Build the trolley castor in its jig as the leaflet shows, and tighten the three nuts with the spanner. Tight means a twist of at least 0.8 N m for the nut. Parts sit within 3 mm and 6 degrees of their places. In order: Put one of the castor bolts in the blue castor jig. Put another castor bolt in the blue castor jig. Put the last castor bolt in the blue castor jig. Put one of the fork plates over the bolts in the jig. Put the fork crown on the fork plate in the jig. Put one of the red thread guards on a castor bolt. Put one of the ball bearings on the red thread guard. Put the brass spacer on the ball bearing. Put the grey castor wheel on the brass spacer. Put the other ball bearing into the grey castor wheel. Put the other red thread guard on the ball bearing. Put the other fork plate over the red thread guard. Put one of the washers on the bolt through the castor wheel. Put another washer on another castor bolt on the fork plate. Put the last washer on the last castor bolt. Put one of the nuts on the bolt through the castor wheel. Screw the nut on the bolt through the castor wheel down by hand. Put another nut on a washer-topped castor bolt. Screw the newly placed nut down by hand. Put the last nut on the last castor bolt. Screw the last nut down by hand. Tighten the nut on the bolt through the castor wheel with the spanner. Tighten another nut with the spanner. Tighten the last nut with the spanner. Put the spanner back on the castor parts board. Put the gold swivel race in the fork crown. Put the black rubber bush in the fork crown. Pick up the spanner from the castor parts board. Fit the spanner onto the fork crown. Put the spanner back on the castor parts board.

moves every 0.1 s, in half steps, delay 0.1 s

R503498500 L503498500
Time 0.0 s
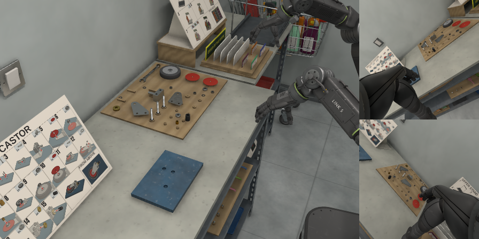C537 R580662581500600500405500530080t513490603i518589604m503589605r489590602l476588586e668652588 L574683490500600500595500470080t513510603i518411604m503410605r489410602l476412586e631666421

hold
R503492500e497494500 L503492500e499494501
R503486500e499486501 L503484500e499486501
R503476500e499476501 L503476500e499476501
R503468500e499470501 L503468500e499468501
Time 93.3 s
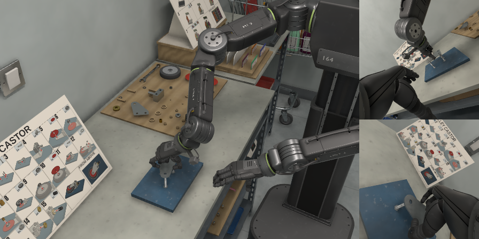C537 R489717469500599514400499509026t513514591i513566592m505538553r491536547l481536543e526639529 L537705441471596503595529490080t513510603i518411604m503410605r489410602l476412586e642646443

R504504502
R504502502
hold
hold
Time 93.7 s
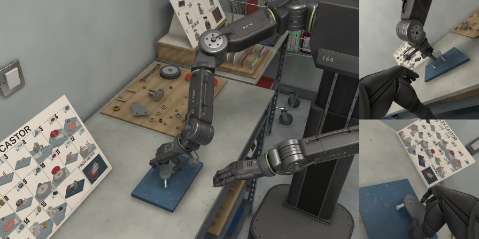C537 R489719469500599514400499509026t513514591i513566592m505538553r491536547l481536543e527640528 L537705441471596503595529490080t513510603i518411604m503410605r489410602l476412586e642646443

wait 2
R503500500
R503506500
R503508500
R501510501
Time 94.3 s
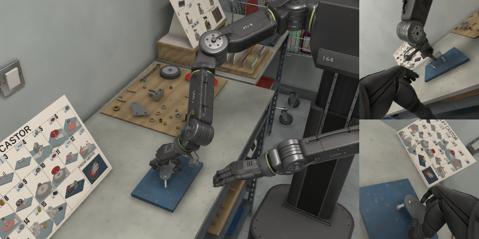C537 R489719469500599514400499509026t513514591i513566592m505538553r491536547l481536543e527641528 L537705441471596503595529490080t513510603i518411604m503410605r489410602l476412586e642646443

R501510501
R503510500
R503510500
R501512501
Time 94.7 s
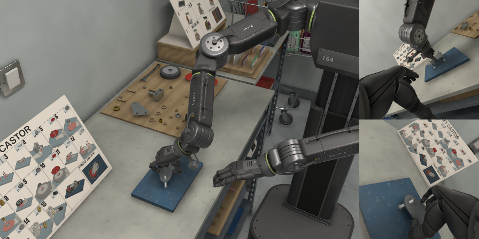C537 R488722469500599514400499509026t513514591i513566592m505538553r491536547l481536543e528642527 L537705441471596503595529490080t513510603i518411604m503410605r489410602l476412586e642646443

R503512503
R504512502
R503510500
R503510500
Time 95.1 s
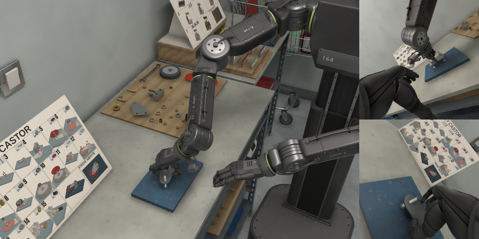C537 R488724469500599514400499509026t513514591i513566592m505538553r491536547l481536543e528644526 L537705441471596503595529490080t513510603i518411604m503410605r489410602l476412586e642646443

R503510500
R503510500
R503510500
R504510502
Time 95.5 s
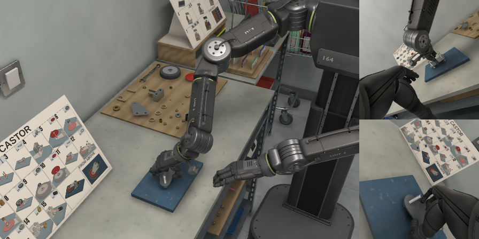C537 R488727469500599514400499509026t513514591i513566592m505538553r491536547l481536543e529645525 L537705441471596503595529490080t513510603i518411604m503410605r489410602l476412586e642646443

R504510502
R504510502
R504510502
hold
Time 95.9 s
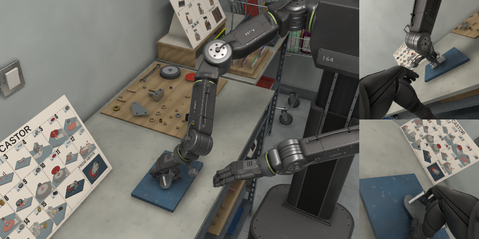C537 R488729469500599514400499509026t513514591i513566592m505538553r491536547l481536543e530647525 L537705441471596503595529490080t513510603i518411604m503410605r489410602l476412586e642646443

hold
hold
Rt499508498i502490498
Rt499503499i501495499
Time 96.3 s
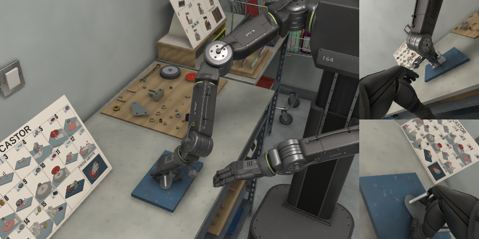C537 R489730469500599514400499509025t513514591i513566592m505538553r491536547l481536543e531647524 L537705441471596503595529490080t513510603i518411604m503410605r489410602l476412586e642646443

Rt500499500i500501500
Rt500499500
Rt499498501i499503500
Rt500496502i499506502m500499503r500500501l500500501
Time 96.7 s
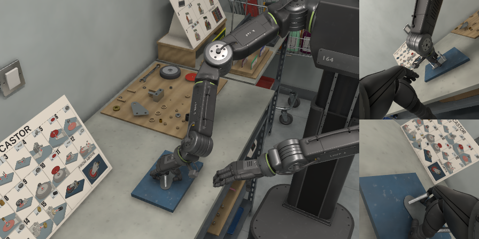C537 R488730469500599514400499509026t512513591i513566592m505538553r491536547l481536543e531647524 L537705441471596503595529490080t513510603i518411604m503410605r489410602l476412586e642646443

Rt500495502m500500505r500497503l501498503
Rm500500505r500498505l501498505
Rt500497501m500500505l500499503
Rt501498500m500499504r500500502l501498503
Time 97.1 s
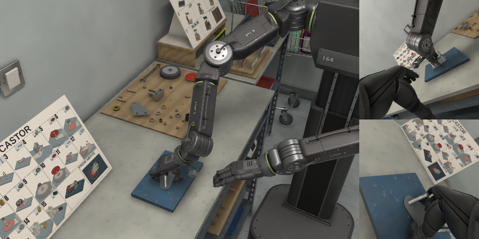C537 R488730469500599514400499509034t512508593i512572594m505538557r492533550l482534546e531647524 L537705441471596503595529490080t513510603i518411604m503410605r489410602l476412586e642646443

Rm500499503r500500502l501499502
Rt502499500l501499502
Rt501500500m500500501r500500502
Rl500500501
Rr500500501
R503486503
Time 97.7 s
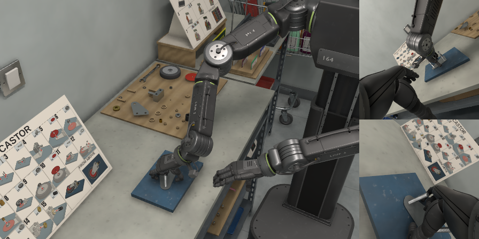C537 R489730469500599514400499509035t514507593i512572594m505537562r492533554l482532549e531647524 L537705441471596503595529490080t513510603i518411604m503410605r489410602l476412586e642646443

R503468503
R501440504501498501500t499500500e481462514
R501416504500494500500e473448524
R497416532497476500500
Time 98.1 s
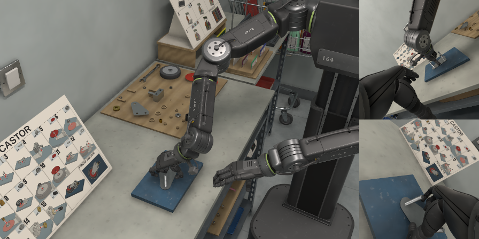C537 R488726469500599514400499508035t514507593i512572594m505537562r492533555l482532550e529644526 L537705441471596503595529490080t513510603i518411604m503410605r489410602l476412586e642646443

R491434572496454498500
R489460608493434498500
R491478628492426497500
R494488636493424495500
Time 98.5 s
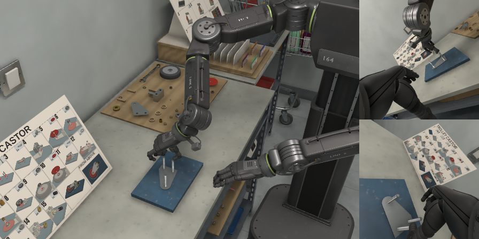C537 R486714479497599511401498485035t513507593i512572594m505537562r492533555l482532550e521634545 L537705441471596503595529490080t513510603i518411604m503410605r489410602l476412586e642646443

R497494639492422494500
R497498639493422493500
R497500639493422493500
R496496626493430493500
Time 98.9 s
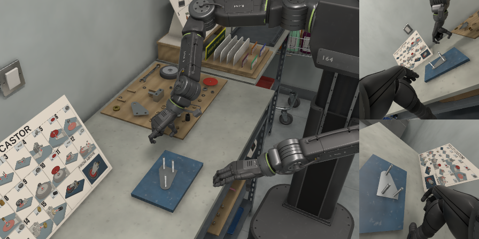C537 R484712502496600505419500442035t513507593i512572594m505537562r492533555l482532550e521629577 L537704441471596503595529490080t513510603i518411604m503410605r489410602l476412586e642646443

R492494609495442494500
R489492593496452496500
R487492594496462498500
R486490614e539494559
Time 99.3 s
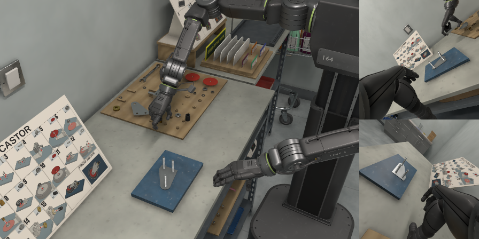C537 R483712522499600502446501416035t513507593i512572594m505537562r492533555l482532550e528626594 L537704441471596503595529490080t513510603i518411604m503410605r489410602l476412586e642646443

R486492635497490500500e548500567
R489492648e554510570
R490494652e558518566
R490496652
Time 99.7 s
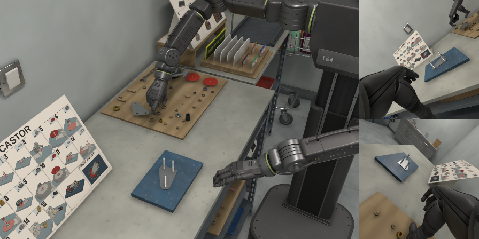C537 R480711544499600500455500411035t513507593i512572594m505537562r492533555l482532550e536626606 L537704441471596503595529490080t513510603i518411604m503410605r489410602l476412586e642646443

R489496651
R491496650
R493500643
R495512624
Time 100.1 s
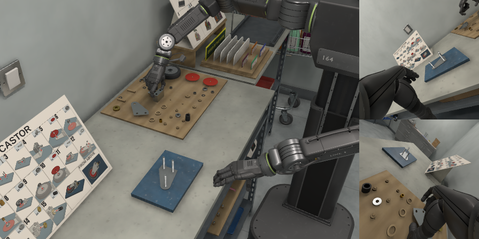C537 R477710571500600500455500411035t513507593i512572594m505537562r492533555l482532550e546630616 L537704441471596503595529490080t513510603i518411604m503410605r489410602l476412586e642646443

R496524595
R498536558
R500534527
R501520510
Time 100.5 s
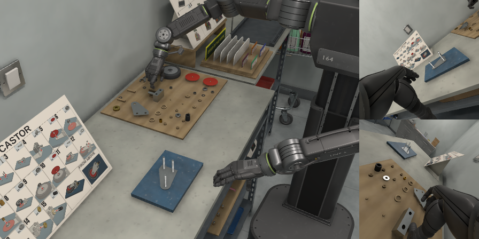C537 R476714589500600499455499411035t513507593i512572594m505537562r492533555l482532550e549636617 L537704441471596503595529490080t513510603i518411604m503410605r489410602l476412586e642646443

R503506503
hold
hold
Rt500500501i500500501
Rt500498505i501504506m499500509
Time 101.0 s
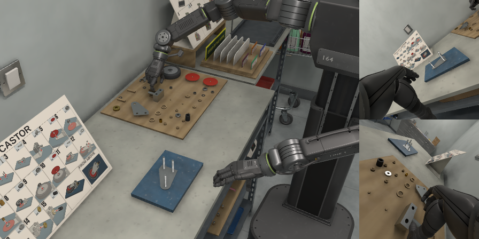C537 R475717591500600500455500411035t513507593i512572594m505537562r492533555l482532550e549638616 L537704441471596503595529490080t513510603i518411604m503410605r489410602l476412586e642646443

Rt502492509i503510510m499510527
Rt501486509i505513508m499534539
Rt501486505i506509504m501545532
Rt499492501i502506501m501537514
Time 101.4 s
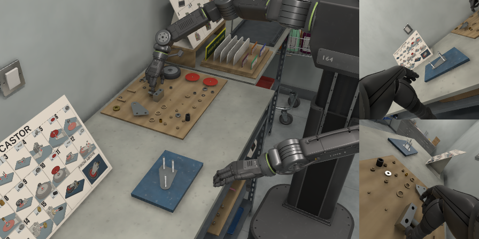C537 R475717591500600500455500411055t514498602i515583604m504547591r492533555l482532550e549638616 L537705441471596503595529490080t513510603i518411604m503410605r489410602l476412586e642646443

Rt499497499i503503500m501522501
Ri502501500m500511499
hold
hold
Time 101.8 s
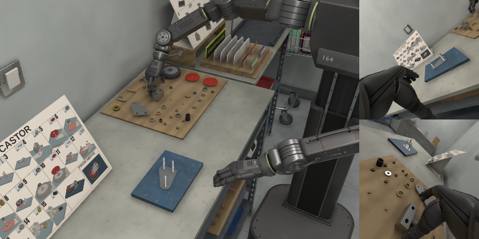C537 R475717591500600500455500411080t513490603i520589604m505587605r492533555l482532550e549638616 L537704441471596503595529490080t513510603i518411604m503410605r489410602l476412586e642646443

hold
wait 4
R506510500t500507502i500496501m500496500
R507520499i500495501m500495500
R507528499i500494501m500495500e501528492
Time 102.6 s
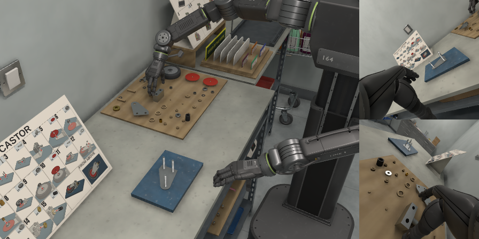C537 R476718591500600500455500411080t513493604i520586605m505587605r492533555l482532550e549638616 L537704441471596503595529490080t513510603i518411604m503410605r489410602l476412586e642646443

R507528499500502500500t500504500i500499500m500499500e505532493
R507524499t500511501i500496501m500496500r500501499l500501499e505530493
R507518499t500501500i500499500m500498500r500500501l500501500e502524493
R506512500t500497500m500498500r500500501l500500501e502520493
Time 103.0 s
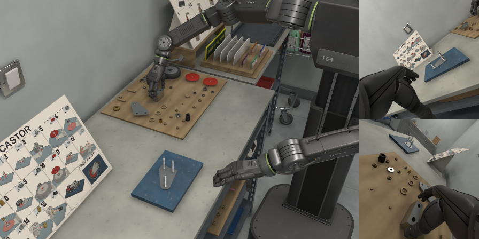C537 R476723590500600500454500411067t513502605i520582606m505582605r492534554l482533549e549643615 L537704441471596503595529490080t513510603i518411604m503410605r489410602l476412586e642646443

R504510499e502520493
hold
hold
hold
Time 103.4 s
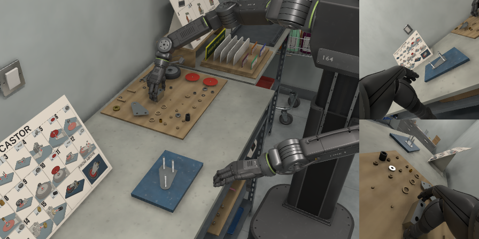C537 R477725590500600500454500411072t513497605i520582606m505582605r492534556l482533550e550646614 L537704441471596503595529490080t513510603i518411604m503410605r489410602l476412586e642646443

hold
Rt500504500i500496500m500495500
hold
Ri500496500m500495500
Rt500503500i500496500m500495500
Rt500503500i500496500m500495500
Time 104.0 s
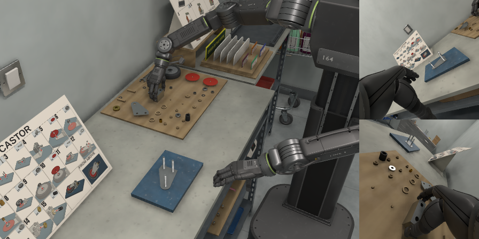C537 R477725590500600500454500411064t513501605i520578606m505577605r492534556l482533550e550646614 L537704441471596503595529490080t513510603i518411604m503410605r489410602l476412586e642646443

Rt500503500i500496500m500495500
Rt500503500i500496500m500495500
Rt500503500i500496500m500495500
Rt500503500i500496500m500501500
